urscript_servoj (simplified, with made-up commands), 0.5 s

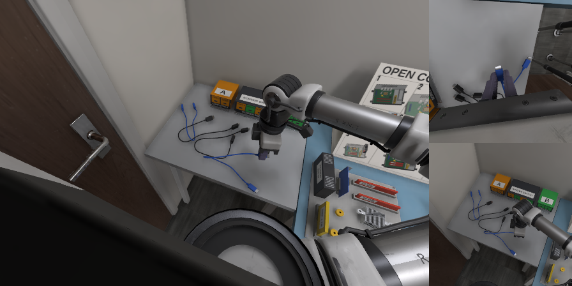R joints 65 106 -91 132 -77 81 -39, 582 6 86, -5 -3 -100, -97 -26 5, 14. Torso joints 556. Camera 238 27 575, 54 22 -81, 37 -93 0
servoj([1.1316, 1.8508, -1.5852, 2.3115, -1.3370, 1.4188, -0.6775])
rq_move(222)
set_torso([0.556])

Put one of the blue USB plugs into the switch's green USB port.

servoj([1.0417, 1.8236, -1.5844, 2.1646, -1.3648, 1.4739, -1.0871])
rq_move(255)
